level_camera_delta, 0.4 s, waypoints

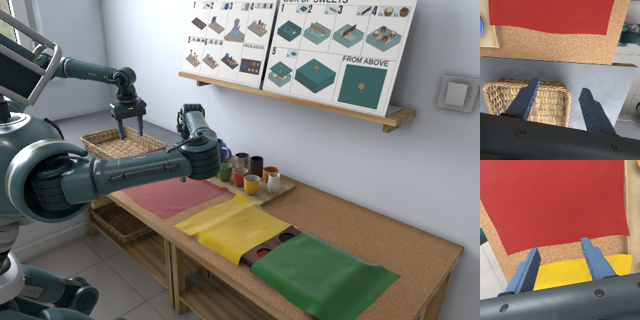R -152 529 1096, -6 100 6, 70 0 71, 58. L -389 460 1284, -2 100 8, -81 3 -58, 57. Base. Camera 631, 0 40 92, 100 -1 0

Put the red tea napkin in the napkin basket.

R500512500500500500489 L559566471486483493489 B500500500
